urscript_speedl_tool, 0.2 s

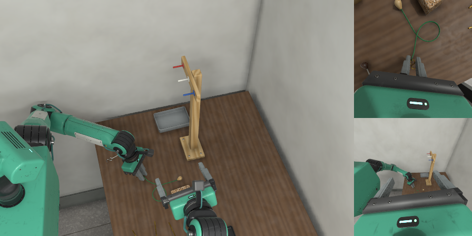R 14 1093 666, -29 29 91, 93 -11 34, 110. L -133 1710 1042, 32 94 -13, -38 1 -92, 16. Camera 1745, 0 79 62, 100 0 0

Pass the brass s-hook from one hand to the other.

speedl(in_tool([0.000, 0.000, 0.000, 0.00, 0.00, 0.00]), a=5) # right
rq_move(0) # right
speedl(in_tool([0.005, -0.001, -0.011, -0.01, -0.01, -0.03]), a=5) # left
rq_move(223) # left
